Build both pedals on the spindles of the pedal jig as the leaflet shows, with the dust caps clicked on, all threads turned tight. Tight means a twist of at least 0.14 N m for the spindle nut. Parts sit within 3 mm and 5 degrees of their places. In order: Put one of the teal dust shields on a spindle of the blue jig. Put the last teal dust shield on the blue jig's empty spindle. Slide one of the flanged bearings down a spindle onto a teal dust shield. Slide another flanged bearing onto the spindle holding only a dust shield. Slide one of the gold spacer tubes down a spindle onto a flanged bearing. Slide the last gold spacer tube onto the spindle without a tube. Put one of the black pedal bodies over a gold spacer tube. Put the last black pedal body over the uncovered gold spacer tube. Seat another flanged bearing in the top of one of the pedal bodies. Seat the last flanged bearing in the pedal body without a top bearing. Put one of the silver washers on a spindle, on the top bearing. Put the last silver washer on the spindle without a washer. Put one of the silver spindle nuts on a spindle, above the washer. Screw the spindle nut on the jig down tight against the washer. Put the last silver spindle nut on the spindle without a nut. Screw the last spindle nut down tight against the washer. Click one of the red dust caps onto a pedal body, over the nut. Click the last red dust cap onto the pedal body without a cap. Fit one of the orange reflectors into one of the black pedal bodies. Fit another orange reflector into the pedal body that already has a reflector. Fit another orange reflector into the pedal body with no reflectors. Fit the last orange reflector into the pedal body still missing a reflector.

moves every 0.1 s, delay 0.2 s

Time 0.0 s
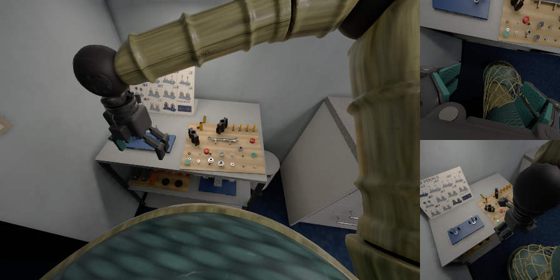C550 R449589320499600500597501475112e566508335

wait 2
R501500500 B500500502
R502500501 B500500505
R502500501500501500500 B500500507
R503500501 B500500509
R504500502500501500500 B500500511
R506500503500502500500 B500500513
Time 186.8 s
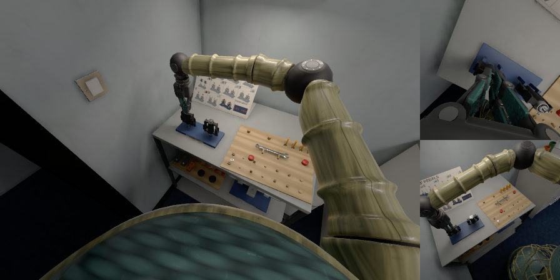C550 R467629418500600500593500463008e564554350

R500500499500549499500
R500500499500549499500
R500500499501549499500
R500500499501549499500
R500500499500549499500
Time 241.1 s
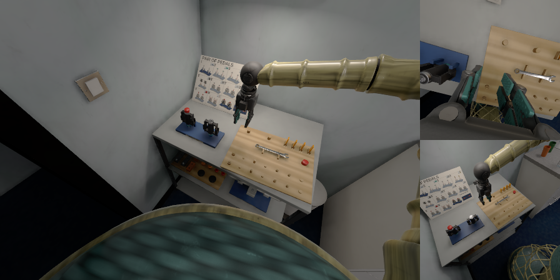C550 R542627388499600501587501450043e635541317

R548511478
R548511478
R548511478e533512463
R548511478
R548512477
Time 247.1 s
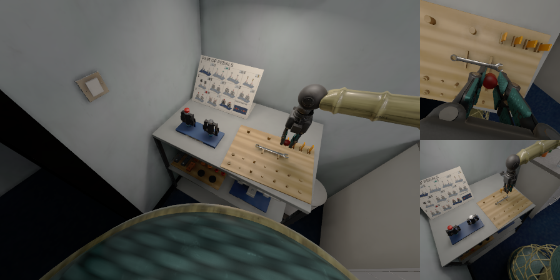C550 R584633366500600499586500450026e664546282

R450488519e470492538
R449489519e468492537
R449489519501500500500e466492536
R450489518
R450488519
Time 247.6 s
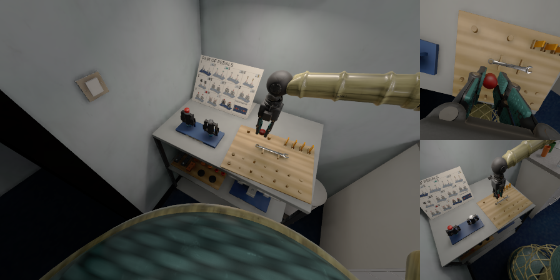C550 R554626378500600499586500450026e643540309

R450488519
R449489518
R449489518
R450489519
R451489518
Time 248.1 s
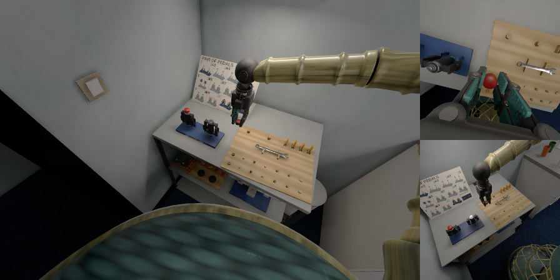C550 R529621387500600499586499450026e625536323

R455491517
R461495514
R473505510
R483514506
R492516503
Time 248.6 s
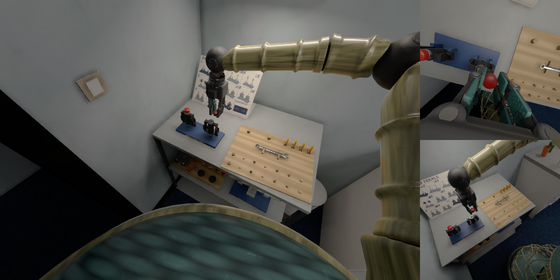C550 R504616397500600499586499450026e603535336

R498513501
R500507500
hold
R500500500
hold
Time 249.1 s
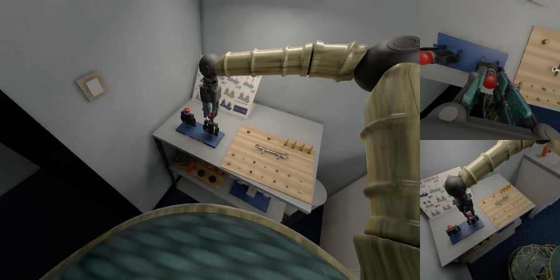C550 R499622399500600500586500450026e598538339

hold
hold
R500500499
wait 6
R500504500
R500509500
R500512500
R500511500
R500510500
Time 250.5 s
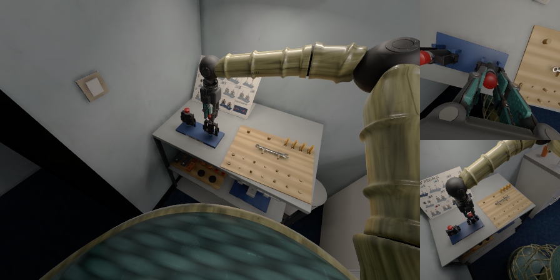C550 R499624399500600500586500450026e598539339

R500508500
R500508500
R499508500
R499509500
hold
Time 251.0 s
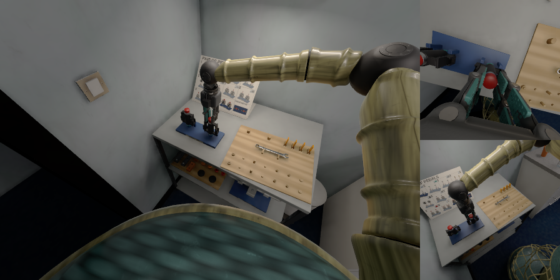C550 R499629399500600500586500450026e598542340

hold
R500506500
R500503500
R500499500
R499496500
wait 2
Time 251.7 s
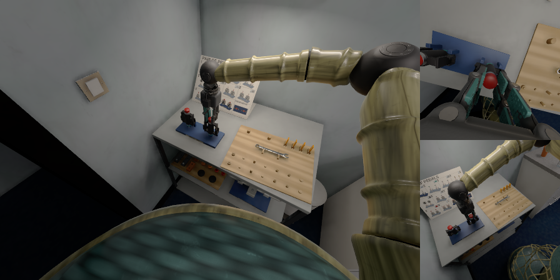C550 R499628399500600500586500450026e598541339

R499496500500500500512
hold
hold
hold
hold
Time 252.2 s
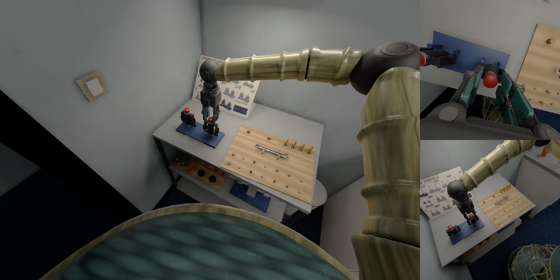C550 R499628399500600500586500450038e598541339

hold
hold
R500494499
R500488500
R501478500
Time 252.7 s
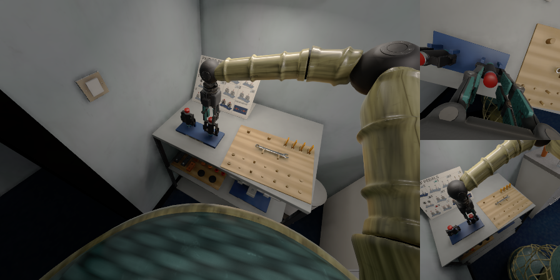C550 R499627399500600499586500450038e598540339

R504470500
R511470499
R520477498500500500483
R530488497e526498487
R539499496500499500500
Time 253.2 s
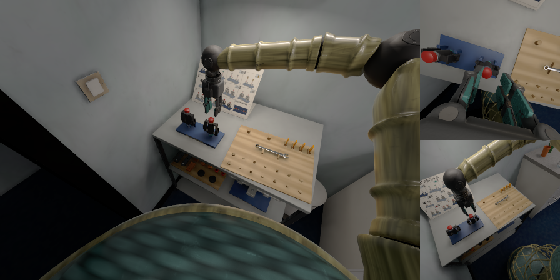C550 R503614399500600500586500450038e601535337

R546507496
R549510496499499500500
R549512495499499500500
R549513495500499500500
R550513496500499500500
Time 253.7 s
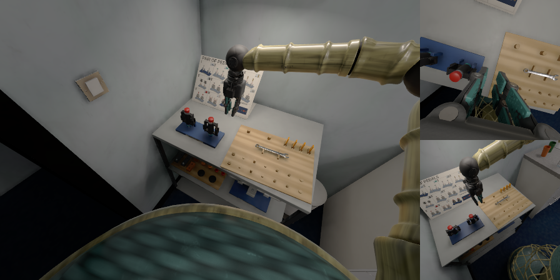C550 R526615396499600500587500451021e618535327

R550513496
R549513495500499499500
R549512495
R549512496499499499500
R549513496499499500500e527513476
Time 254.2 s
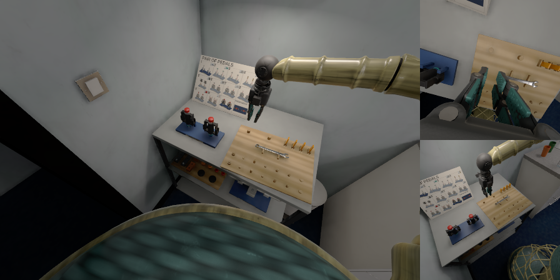C550 R553623394500600500588501453021e637540314

R549513496500499500500
R550512495
R549512495500499499500
R548513495
R546513496500499500500
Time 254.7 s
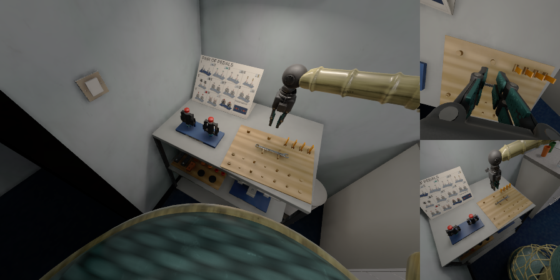C550 R581630391499600500589501454021e652546300

R541514496500499500500
R530518497
R518521499e507513493
R507519500
R502514499
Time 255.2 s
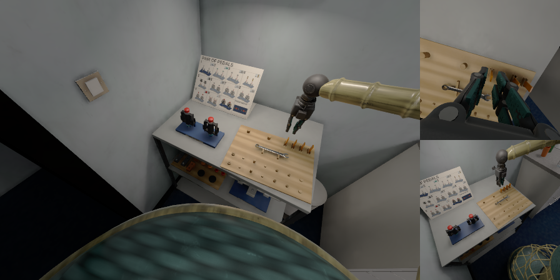C550 R603639389499600500590501456021e661551289

R499506499
hold
R499499500
hold
hold
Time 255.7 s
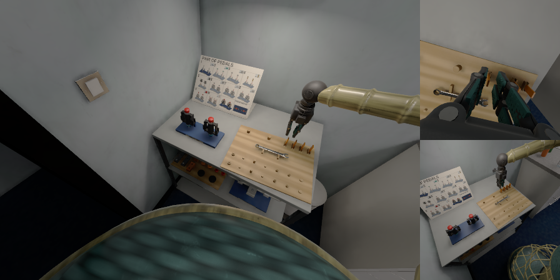C550 R604644389500600500590500456021e662554289

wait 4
R500504500500499500500
R500508500
R500512500
R499514500
R499513500
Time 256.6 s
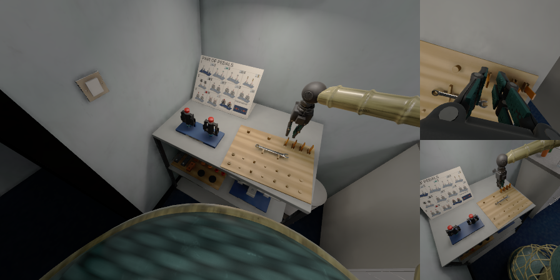C550 R604646389500600500590500456021e661555289

R500508500
R500503500
hold
R499500500
hold
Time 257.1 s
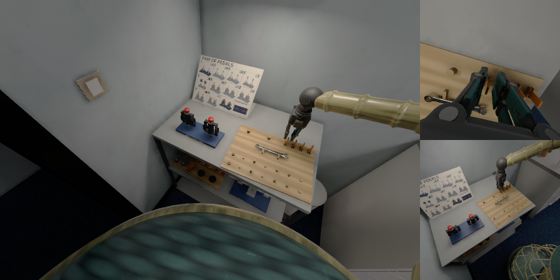C550 R604651389500600500590500456021e661557290

hold
hold
R499499500500500500479
hold
hold
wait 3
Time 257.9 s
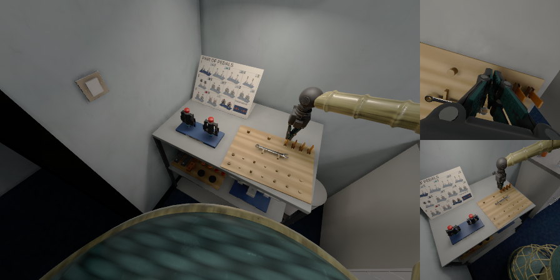C550 R604651389500600500590500456004e661557290

R500495500
R500488500
R499476500
R496467500
R488463502
R479465505
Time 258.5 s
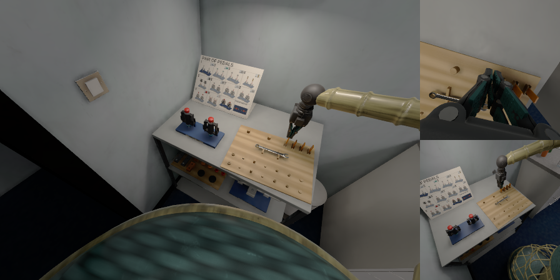C550 R604646389500600500590500456004e661555289

R468473509e486490518
R458481512
R452488513500501500500
R450490513
R449491512500501500500
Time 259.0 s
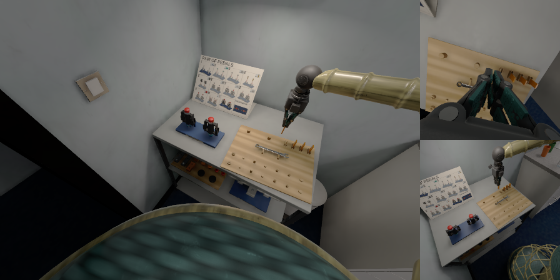C550 R590629393500600500590500456004e656547296

R449492512500501500500
R450492513
R450491513
R449491513500501501500e469498527
R450492513e467499527
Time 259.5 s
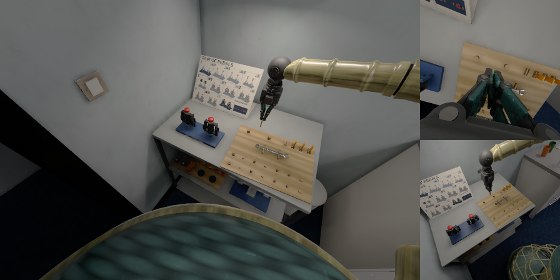C550 R563624400500600500589499455004e640542312

R450493513501501500500e465497526
R450491513501501500500
R449491512
R450492512
R450492513501501500500
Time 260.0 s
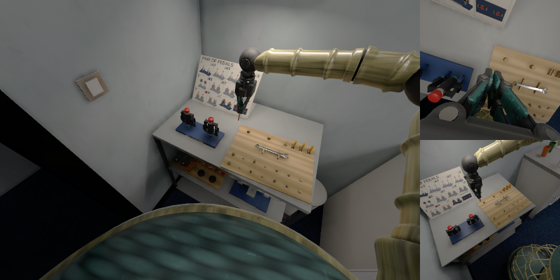C550 R535620407500600500588500453004e621540327

R450491513
R450491512500501500500
R450492512
R449492513
R449492513501501500500
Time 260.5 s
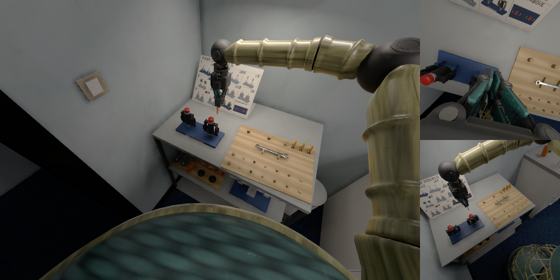C550 R508615415500600499588499452004e598539339

R450492513
R451492512
R452492512501501501500
R454493512
R461498509
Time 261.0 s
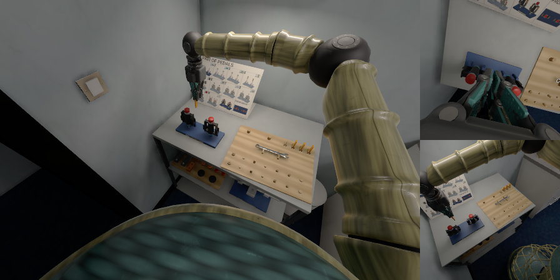C550 R480611422501600499587499451004e571540347

R471505507
R483516504
R493523502
R498521501
R499514500
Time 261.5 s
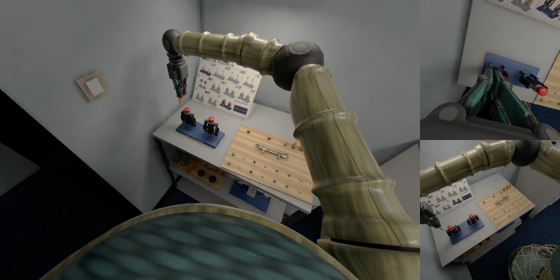C550 R461612427500600499587500450004e552544349

R500507499
hold
hold
hold
hold
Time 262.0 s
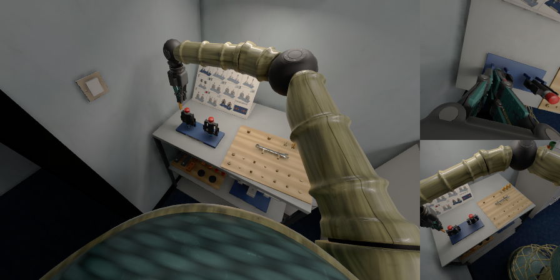C550 R461619427500600500587500450004e551548350

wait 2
R498504500501500499500
R497508499502500498500
R497511497505500496500
R498512496508500495500
R498512495509500494500
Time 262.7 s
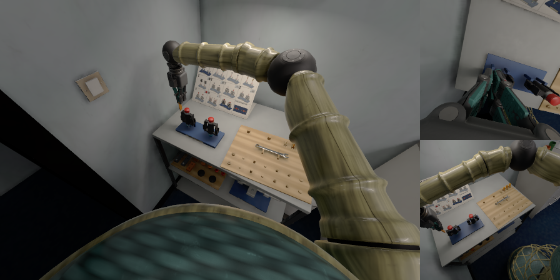C550 R460621427501600501587500450004e550548350

R498512496507500495500
R499510497504500497500
R500507499
R501504500
R500502499
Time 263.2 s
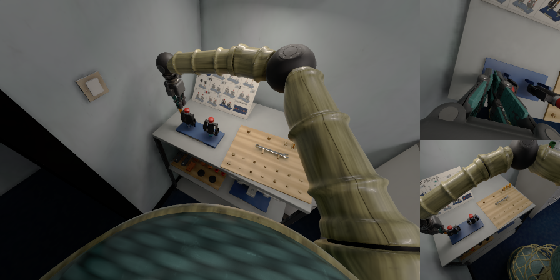C550 R459628425510599514587498450004e549545349

hold
R499502498
R500502500496500502500
R502503503491500504500
R503505505490500506500
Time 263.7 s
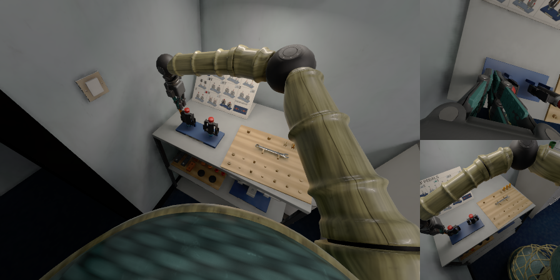C550 R459628425510599514586498450004e548546349

R503506505491500506500
R502505503495500504500
hold
hold
R500499500
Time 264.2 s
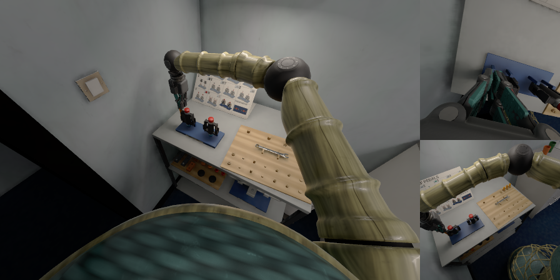C550 R460629427501600499587499450004e550553351

R500493501
R499482501
R499475501
R499478500500500501500
R500487500
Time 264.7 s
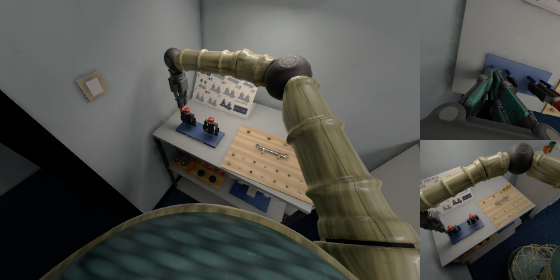C550 R460626427501600499587499450004e550551350

R500494501
hold
hold
R500500499
hold
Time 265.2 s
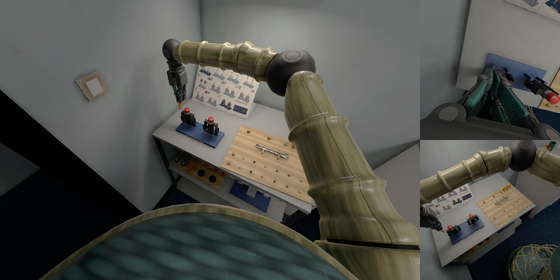C550 R460619427500600499587500450004e550548350

hold
hold
hold
R500504499501498500500
R500508498503496499500
R499510496506496497500
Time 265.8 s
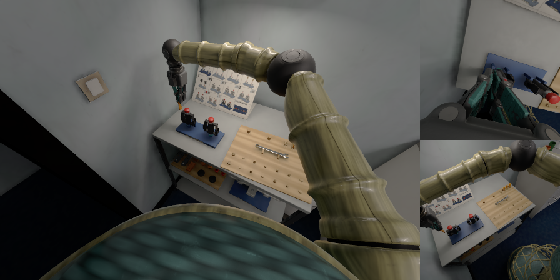C550 R460619427500600499587500450004e550548350

R498512495508498495500
R498512495508500494500
R499512496507500494500
R500510497504500497500
R500507499502500499500
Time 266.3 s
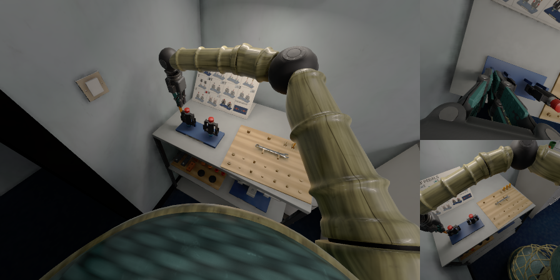C550 R459625425507599510589499454004e550546350

R500504500
R500502499
R499500498
R499500498499500501500
R501501501495500502500
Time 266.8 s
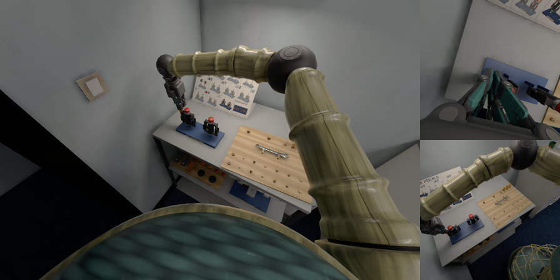C550 R459629425510598515589498454004e549546349

R502502504491500504500
R503504505490500506500
R503504504491500506500
R502502502495500503500
hold
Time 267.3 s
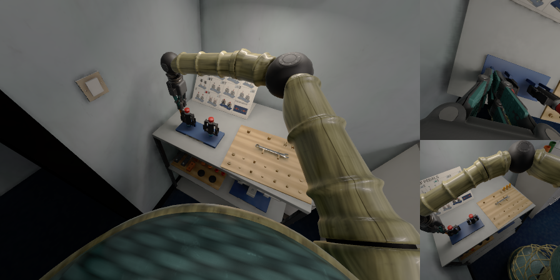C550 R460630426504600504589498454004e550551350

hold
hold
R500502500500500501500
R500504501
R501504502500500501500
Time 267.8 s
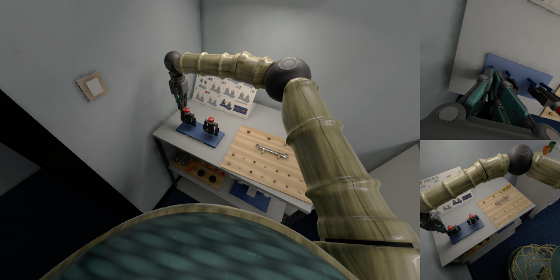C550 R460630426501600500589499454004e550554351

R500503501
R500502501
hold
hold
hold
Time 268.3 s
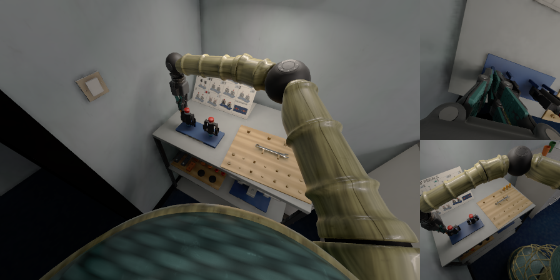C550 R461632427500600500589500454004e551555351

R500499500500501500510
R500499500500501500507
hold
R500500499
hold
R500500500
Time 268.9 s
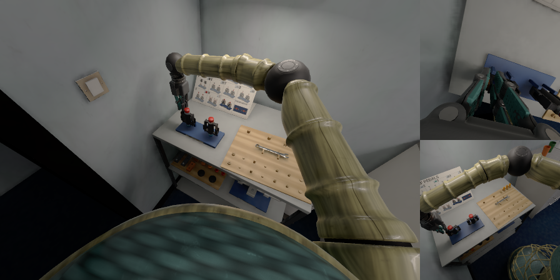C550 R461632427500600499589500454013e551555351

hold
hold
R500494500
R500487500
R502477499
R505469498
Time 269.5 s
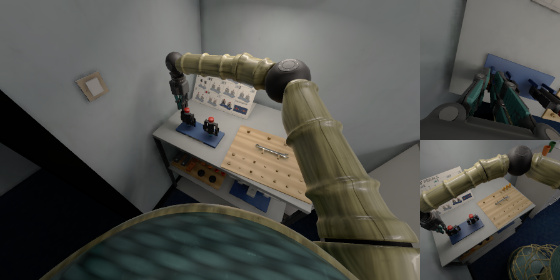C550 R461630427500600500589500453013e551555351

R512468497e512478496
R521474494500500500508
R534485492
R543496489500499500500
R549503488
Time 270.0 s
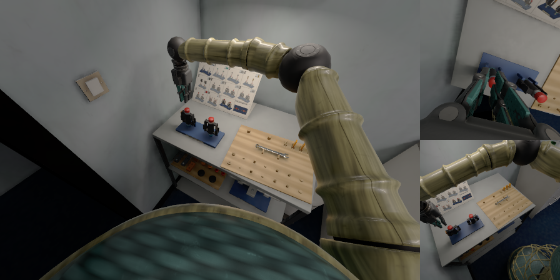C550 R468616425500600500589500454021e557545349

R550506487
R551508486
R551508486
R551508486
R551507486
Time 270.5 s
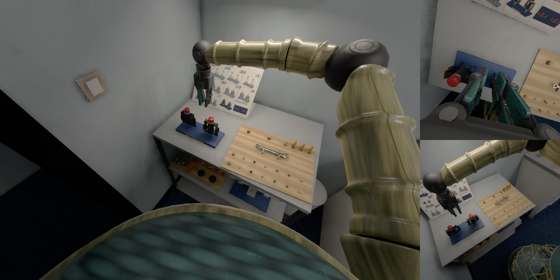C550 R495618418500600501589500454021e584541344

R551507486
R550508486
R550508487
R551507487499499500500
R551507486
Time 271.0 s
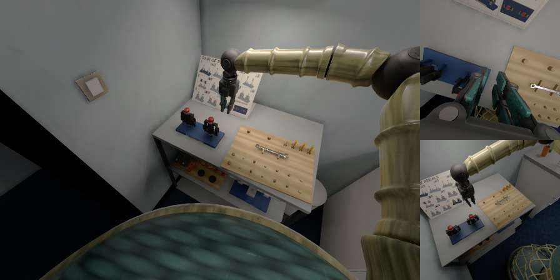C550 R522623410500600501589501454021e609541334

R550507486
R550507487
R550506487
R550507486
R551507486
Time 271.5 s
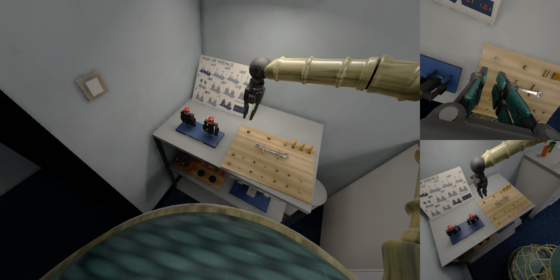C550 R553627401499600500589501455021e635543318

R550507486
R550507486
R550508486
R550507487
R550507487
